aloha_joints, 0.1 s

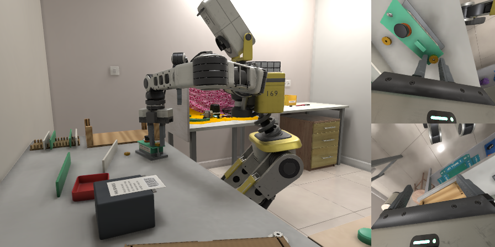R joints 100 52 -76 129 -71 103 -99, 310 -171 915, 0 0 -100, 0 100 0, 110. L joints 100 59 -102 118 -87 85 -51, 385 232 804, 0 0 -100, -94 34 0, 29. Torso joints 260. Base. Camera 284 1124 1022, 0 -99 -17, -100 1 -2
[1.743, 1.025, -1.776, 2.060, -1.517, 1.481, -0.894, 0.26, 1.750, 0.904, -1.326, 2.260, -1.234, 1.791, -1.734, 1.00, 0.260, 0.000, 0.000, 0.000]

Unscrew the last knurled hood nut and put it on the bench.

[1.736, 1.019, -1.767, 2.054, -1.520, 1.486, -1.373, 0.26, 1.751, 0.904, -1.326, 2.259, -1.233, 1.792, -1.735, 1.00, 0.260, 0.000, 0.000, 0.000]
